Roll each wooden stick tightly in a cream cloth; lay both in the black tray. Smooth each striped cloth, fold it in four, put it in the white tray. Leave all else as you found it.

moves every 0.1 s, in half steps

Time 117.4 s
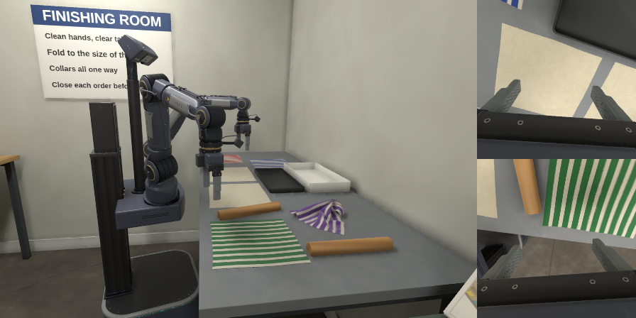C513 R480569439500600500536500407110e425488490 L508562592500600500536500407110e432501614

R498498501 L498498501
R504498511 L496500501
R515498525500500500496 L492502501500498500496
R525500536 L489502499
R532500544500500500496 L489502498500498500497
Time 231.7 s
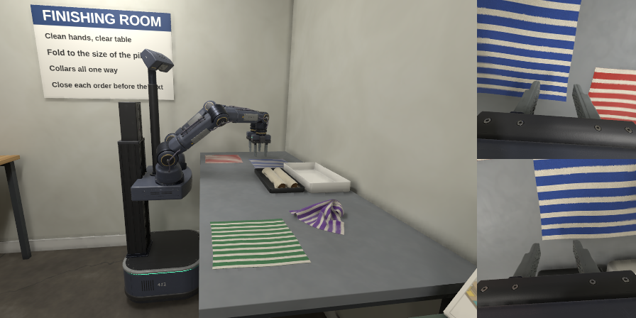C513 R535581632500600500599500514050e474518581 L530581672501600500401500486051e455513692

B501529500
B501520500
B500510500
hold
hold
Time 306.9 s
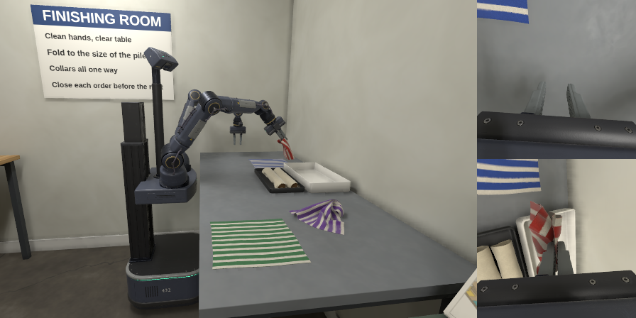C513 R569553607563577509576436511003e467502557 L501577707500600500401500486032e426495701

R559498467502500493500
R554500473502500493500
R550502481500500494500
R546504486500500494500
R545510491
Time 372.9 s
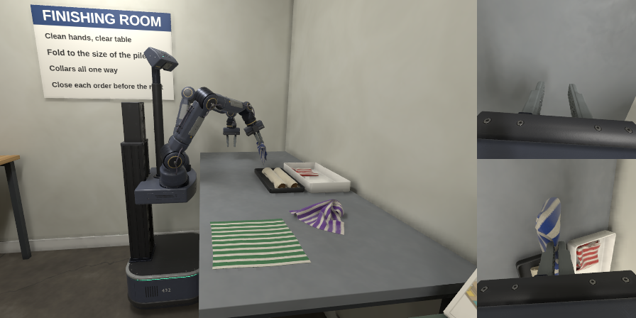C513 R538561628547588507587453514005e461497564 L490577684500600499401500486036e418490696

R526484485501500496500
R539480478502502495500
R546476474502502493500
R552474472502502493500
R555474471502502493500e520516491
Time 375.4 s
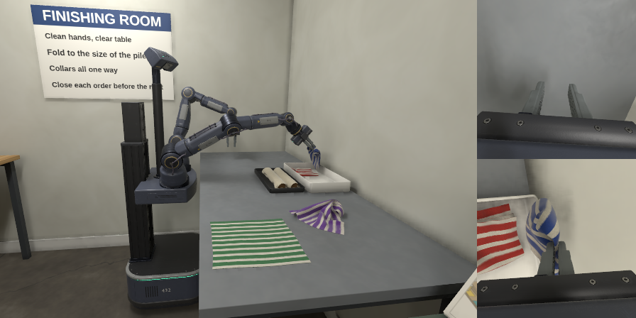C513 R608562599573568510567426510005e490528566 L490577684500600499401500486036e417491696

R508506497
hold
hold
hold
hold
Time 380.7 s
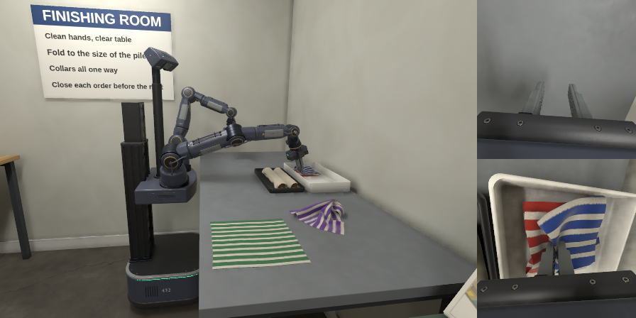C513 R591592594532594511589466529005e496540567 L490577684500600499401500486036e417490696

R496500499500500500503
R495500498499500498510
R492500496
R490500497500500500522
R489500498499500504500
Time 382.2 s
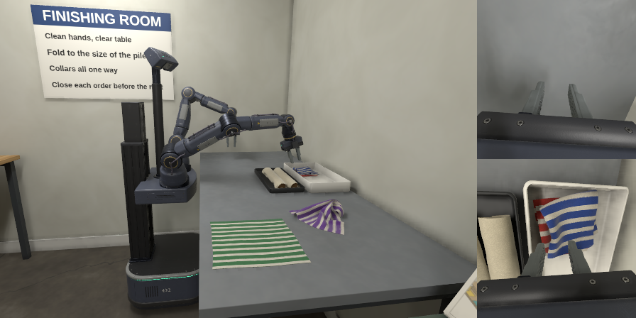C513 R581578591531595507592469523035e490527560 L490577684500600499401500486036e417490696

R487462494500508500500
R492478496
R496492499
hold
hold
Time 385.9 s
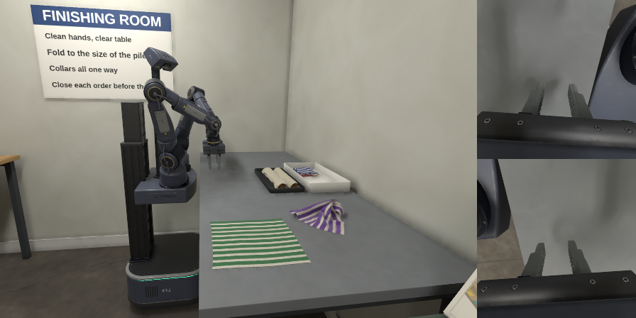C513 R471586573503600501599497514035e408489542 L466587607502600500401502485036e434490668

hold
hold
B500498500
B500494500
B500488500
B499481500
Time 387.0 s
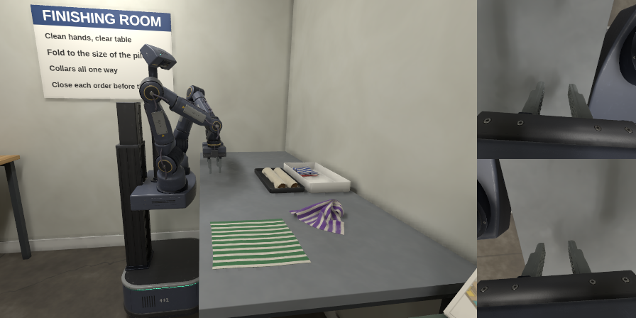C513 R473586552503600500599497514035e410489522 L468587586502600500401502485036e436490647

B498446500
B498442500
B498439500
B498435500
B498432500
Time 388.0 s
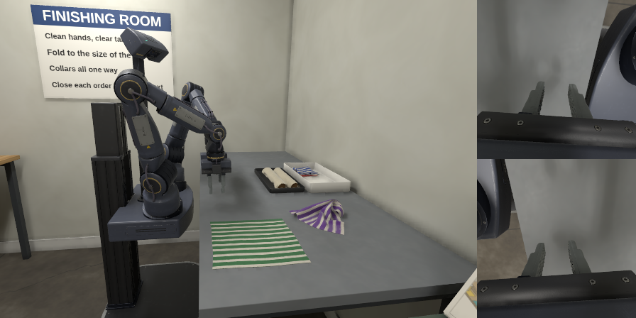C513 R481586481503600501599497514035e418489451 L476587515502600500401502485036e444491576

B498430500
B497430500
B497432500
B498436500
B498439500
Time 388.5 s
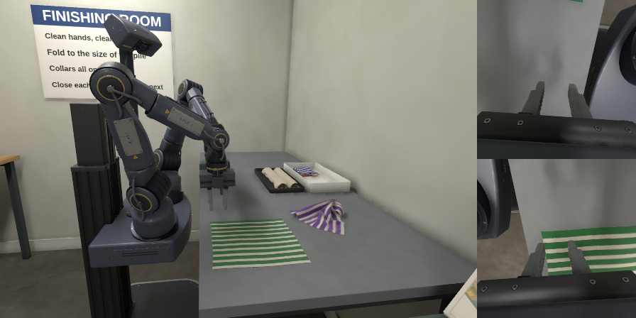C513 R485586443503600501599497514035e422489413 L480587477502600500401502485036e448491539

B498442500
B498446500
B499451500
B499456500
B499460500
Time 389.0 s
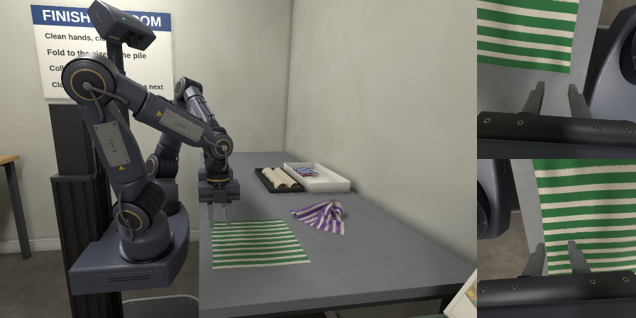C513 R489586415503600501599497514035e426489385 L483587449502600500401502485036e451490510

B499466500
B499473500
B499479500
B500486500
B500493500
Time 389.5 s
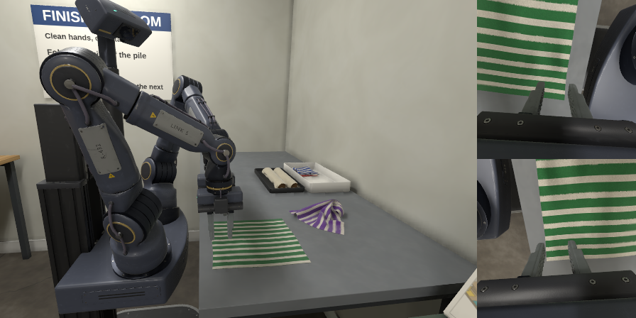C513 R490586401503600501599497514035e427489371 L485587435502600500401502485036e452490497

hold
hold
hold
hold
hold
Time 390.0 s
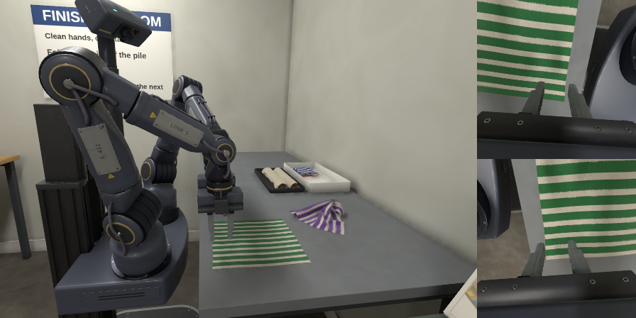C513 R490586401503600501599497514035e427489371 L485587435502600500401502485036e453491496

hold
R494510502 L496510501
R490522501 L492522501
R490532501 L489530499
R490534501 L490532501
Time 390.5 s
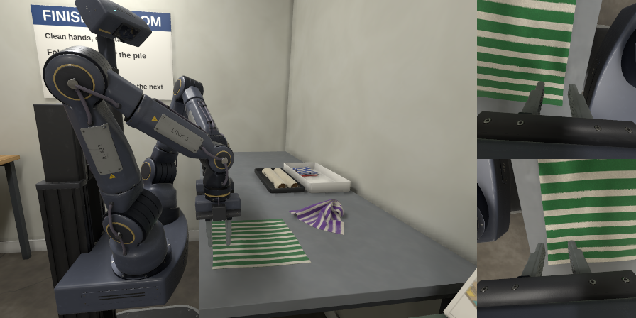C513 R488592401503600501599497514035e429489371 L483592435502600500401502485036e454491495

R490532501 L492530501
R490524501 L494524500
R494518502 L494518502
R498512501 L497514503
R500510500 L498510501
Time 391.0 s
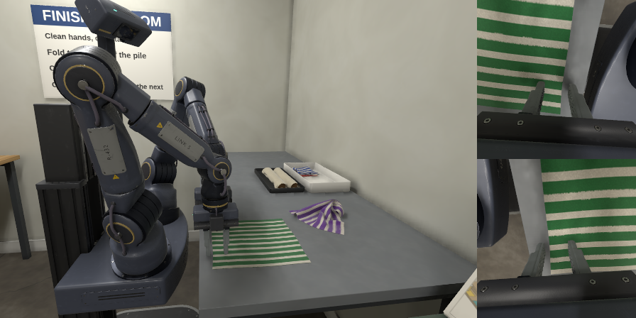C513 R487598401503600501599497514035e434489370 L482598435502600500401502485036e456492492

R498508501 L500508500
R498506501 L498506501
R498504501 L499504503
hold
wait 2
R501502502500500500496 L501502502500502500495
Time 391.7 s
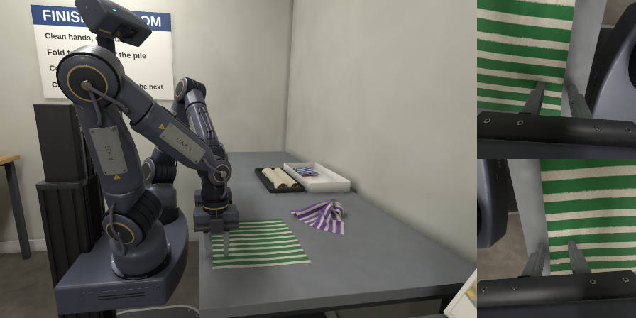C513 R487599401503600501599497514035e435489370 L483599435503600500401503485036e456492491

R503502501500500500492 L503502501500502500491
R505502502 L503502503
R505502502500500500488 L505502502500500500487
R503502501
R503502501500500500495 L503502501502498499495
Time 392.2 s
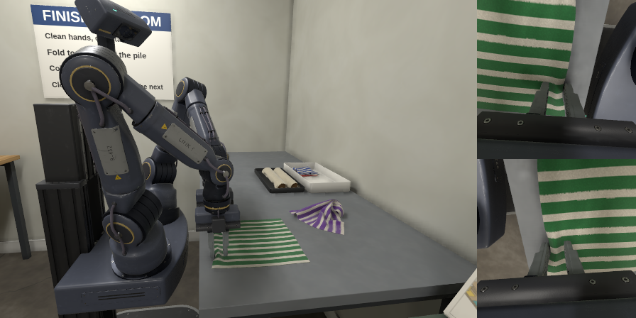C513 R488599401503600501599497514023e437489369 L484599435503600500401503486023e457493492

R504502501499500498500 L505502502
R503502501499500498497 L503502503499500498497
R503502501 L503502503
R503502501499500498495 L503502501499500498495
R505502502501500497500 L505502502501500497500
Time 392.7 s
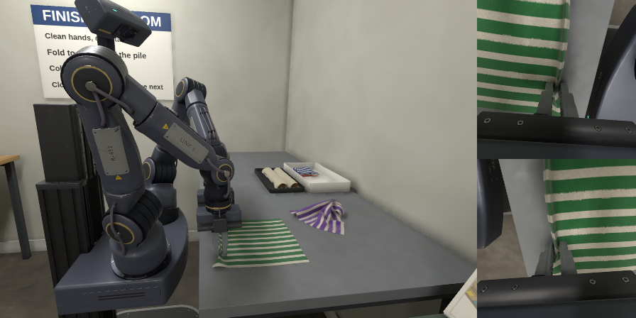C513 R490599401504600500599496514010e437489369 L485599435504600500401504486010e457492491

R505502502501500497497 L505502502501500497497
L504502501
R503502501499500498495 L504502501499500498495
R504502501 L505502502
R504502501 L505502502
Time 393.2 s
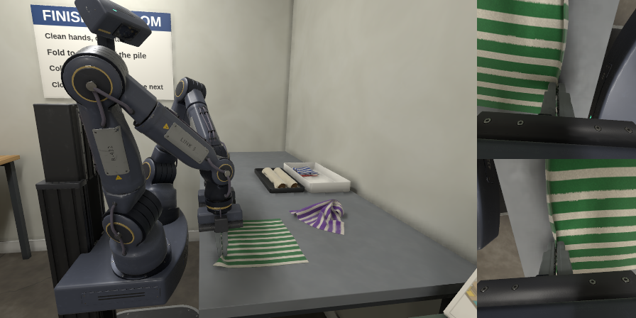C513 R491599402506600501599494514002e438489369 L486599435506600500401506486002e457492491

R503502501
hold
hold
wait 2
R500496500501500502507 L501494502501500502507
R503488501499500504500 L503488501501500504500
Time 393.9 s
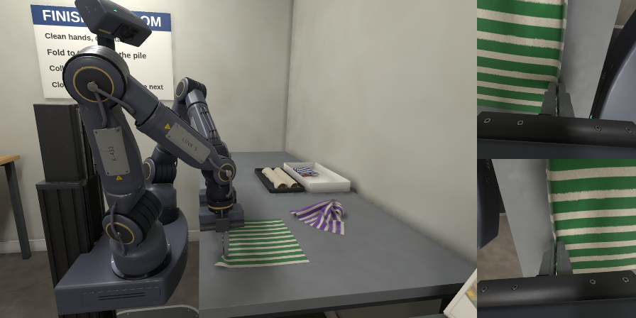C513 R492598402505600501599495514002e438490369 L487598435505600501401505486002e457493491

R505480502499500504500 L505480502499500504500
R505476502499500504500 L505476502498500505500
R507472502498500507500 L507472502498500507500
R511470502499500509500 L511470502499500509500
R523466505499500509500 L523466505499500511500
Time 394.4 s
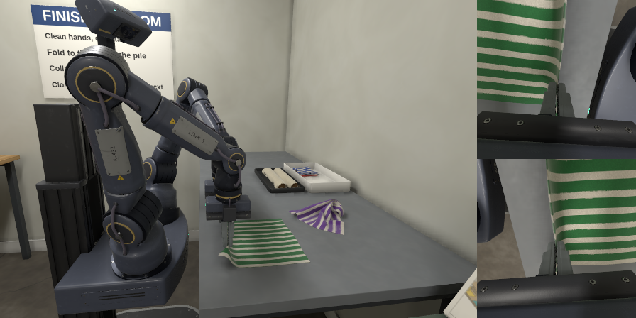C513 R495591402499600500599501514002e439490369 L490591436498600500401498486003e458493495

R534462507498500511500 L534462507499500511500
R542466507498500513500 L542466507498500511500
R547472507498500513500 L547472507498500513500
R551476508496500514500 L552478510498500513500
R554482509496500514500 L554482509498500513500
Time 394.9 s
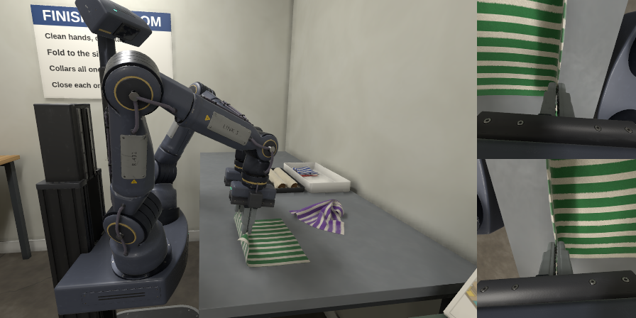C513 R508583404486599498598514514002e453492368 L503583438486599498402486486003e464496496

R554488509498500513500 L554488509499500515500
R554494509498500513500 L554494509497500516500
R554500509497500516500 L554500509497500516500
R554508509498500518500 L554508509497500516500
R551514508497500516500 L551514508499500515500
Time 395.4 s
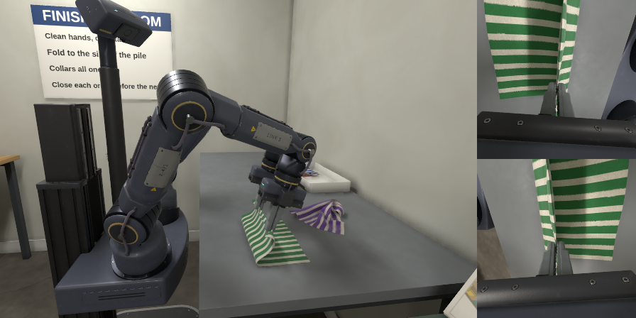C513 R523583406471596496595529514002e475500369 L518583440471596496405471487003e477506494

R545516508498500513500 L546516510498500513500
R539516508499500509500 L539516508499500509500
R534518507498500505500 L534520507499500504500
R529522505 L529522505499500503500
R527524506501500502500 L527524504499500503500
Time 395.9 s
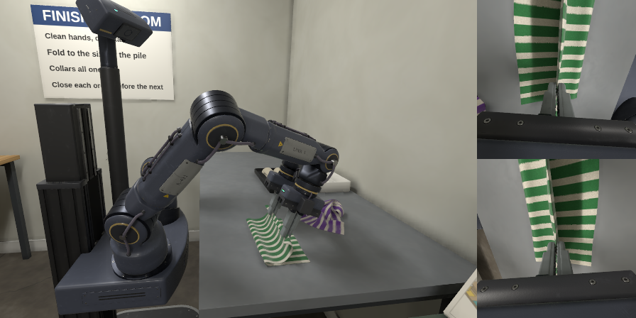C513 R533589408464593495592536513002e489508373 L529589441464593495408464487003e487516490

R525524504501500502500 L525524504
R520522504 L521524506501498502500
R514518504498500501500 L515518506
R511514502 L510514503
R505508502 L505508502
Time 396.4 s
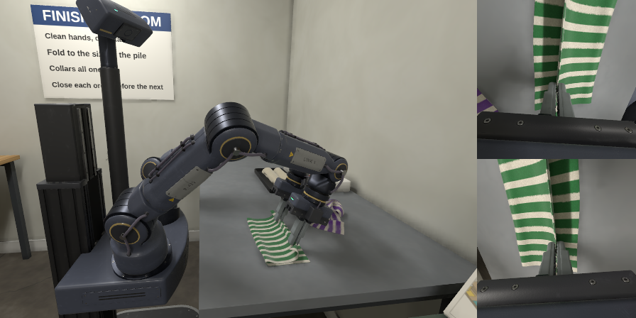C513 R539594408463593495592537513002e495514375 L534594442463593495408463486003e491523488

L501502502
hold
hold
R503500501501500497510 L500500500499502498510
R505502502502500495514 L504502501501502496514
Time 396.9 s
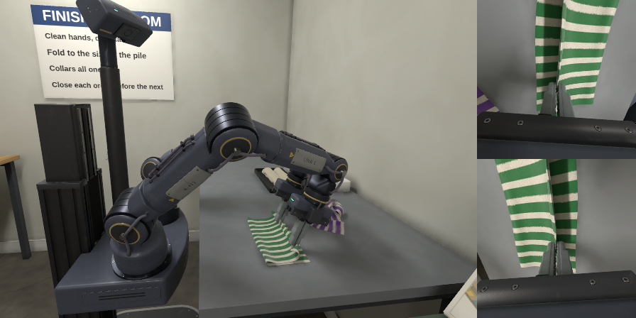C513 R539595409464593495592536513002e496514375 L534595442464593495408464487003e492523488

R505502502502500493500 L505502502502500493500
R507502502501500489524 L505502502501500489524
R509500501502500487500 L507500502501500485500
R509498501503500484521 L510498503501500483516
R510498503502500480500 L510498503502500480500
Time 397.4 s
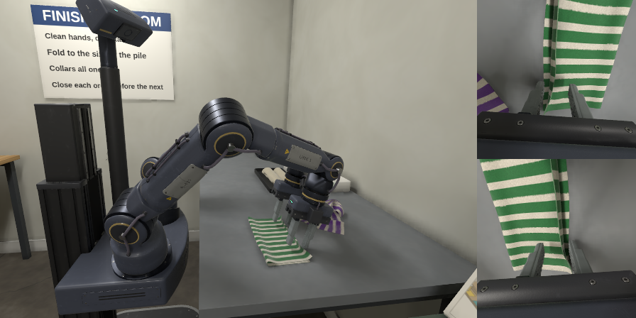C513 R542595409475597497596525514037e493512374 L537595443476597496404476487037e489519489

R510498505503500478506e478486486 L510498503503500478507
R508496504503500478500e480488486 L509498501504500480500
R507496502502500482500 L507498502503500484500
L503498501501500491500
hold
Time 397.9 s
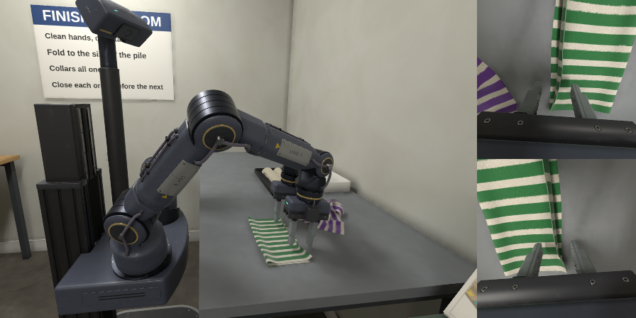C513 R544595409489599499598511514043e488508371 L539595443489599499402489486044e485514489

hold
hold
R494492502501500496497 L496492499501500496497
R491484505500500494494 L492484496500500494493
R487480506501500491500 L489480493501500491500
R487480506501500491487 L489480493501500491488
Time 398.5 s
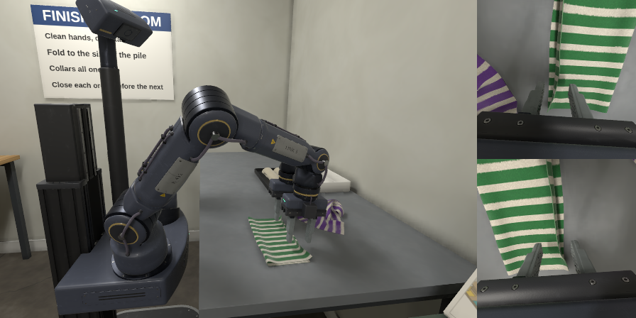C513 R543593410492600499599508514043e485506371 L538593442492600499401492486037e483512489

R484488503501500491500 L485486494501500491500
R481494500501500491490 L483494499502500493489
R478500499502500493500 L478500499500500494500
R476502498500500494492 L476502498500500494493
R478502497500500494500 L478504497500500494500
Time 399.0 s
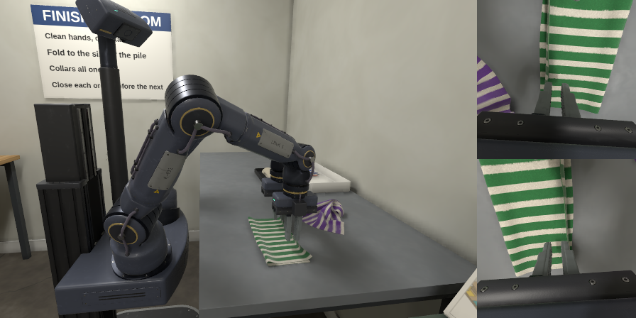C513 R538591410500600500599500514014e478502369 L534591441500600500401500486014e478507490

R480504498501500496500 L480506498500500494500
R487508500501500496500 L487508500501500496500
R494512500 L494512502501500497500
R498516501 L498516501
R498520501 L498518501499500498500
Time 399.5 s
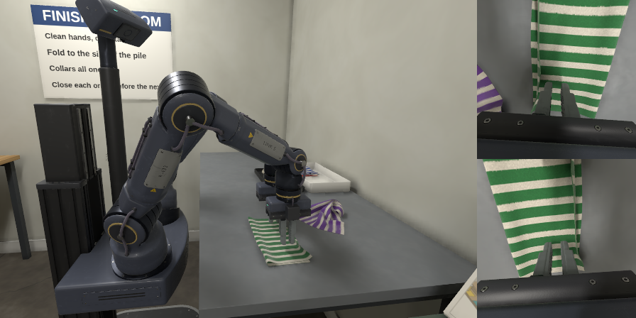C513 R535595409504600500599496514012e476501369 L531595440504600501401504486013e476505490

R498516501 L498516501
R498510501501500497500 L496512501
R499508503 L498508501
R498506501 L498506501
R498504501 L499504503
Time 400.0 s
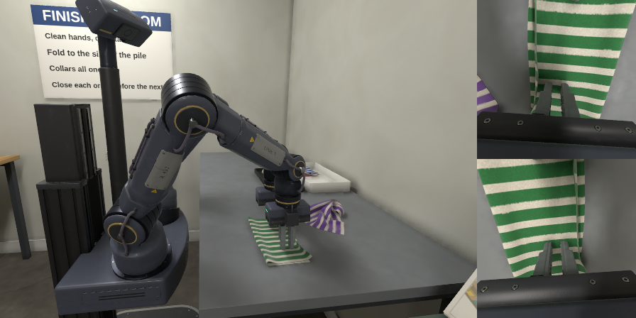C513 R535598409505600501599495514012e477501368 L531598440504600500401504486013e477506489

R498502501 L499502503
R498502501498500501497
hold
R498502501500500500500
R498502501500500500509
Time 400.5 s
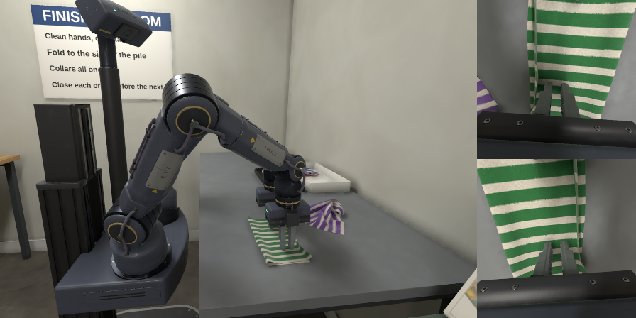C513 R535598409504600501599495514012e477501369 L531598440504600500401504486013e477506490

hold
hold
hold
hold
hold
hold
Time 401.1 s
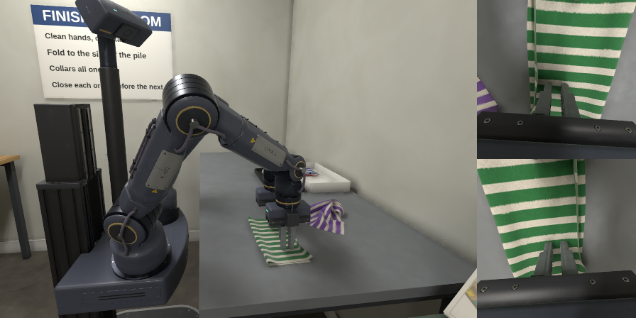C513 R535598409504600501599496514011e478502369 L531598440504600500401504486013e477506490

R501502502500500500506 L501502502500500500505
R503502501501500502512 L505502502501500502511
R504502501 L505500502
R504502501498500501506 L505500502501500502516
R505502502498500501500 L505502502
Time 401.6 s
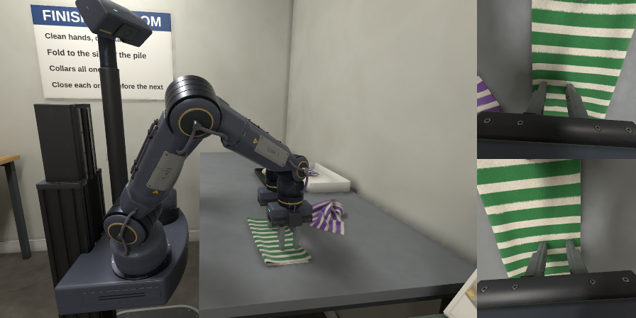C513 R536598410503600500599497514029e479502369 L532598440503600500401503486029e478507489

R505502502501500502505 L505502502500500500506
R507502502 L505500502
R505502502500500500506 L505502502500500500506
R505502502 L505502502
R504502501500500500506 L505502502500500500505
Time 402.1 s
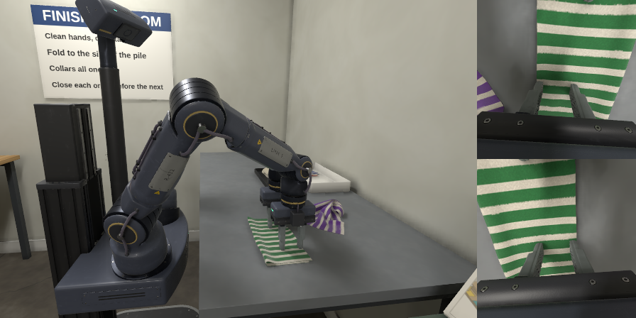C513 R538598410502600501599498514040e481503369 L534598441502600500401502486041e480508489

R505502502 L505502502
R505502502500500500506 L505500502500500500506
R507502502 L505500502
R505500502500500500505 L505502502500500500506
R505500502 L505500502
